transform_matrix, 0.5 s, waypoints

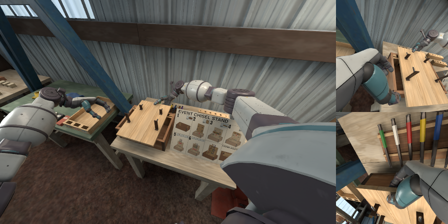R 769 -333 137, 9 100 -2, 2 -2 -100, 10, tips 21 43 153, 29 73 155, 6 73 155. L 776 35 233, -63 -44 -64, -71 67 23, 69, tips 21 -14 153, 30 -103 155, 6 -103 154. Base. Head -32 44. Camera 123 -44 735, 61 -38 -69, -53 -85 0
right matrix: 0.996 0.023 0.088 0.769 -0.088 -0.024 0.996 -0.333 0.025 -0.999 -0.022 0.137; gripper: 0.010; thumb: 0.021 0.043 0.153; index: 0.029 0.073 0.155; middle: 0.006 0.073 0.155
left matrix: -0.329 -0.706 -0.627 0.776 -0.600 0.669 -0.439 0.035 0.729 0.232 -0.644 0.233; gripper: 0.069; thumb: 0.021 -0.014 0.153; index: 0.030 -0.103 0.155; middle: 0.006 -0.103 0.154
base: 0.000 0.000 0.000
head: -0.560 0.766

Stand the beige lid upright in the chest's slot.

right matrix: 0.972 0.207 0.107 0.762 -0.056 -0.242 0.969 -0.322 0.226 -0.948 -0.223 0.226; gripper: 0.000; thumb: 0.023 0.064 0.145; index: 0.029 0.057 0.148; middle: 0.006 0.063 0.151
left matrix: -0.330 -0.707 -0.626 0.775 -0.600 0.669 -0.439 0.035 0.729 0.231 -0.645 0.234; thumb: 0.021 -0.013 0.153; middle: 0.006 -0.102 0.154
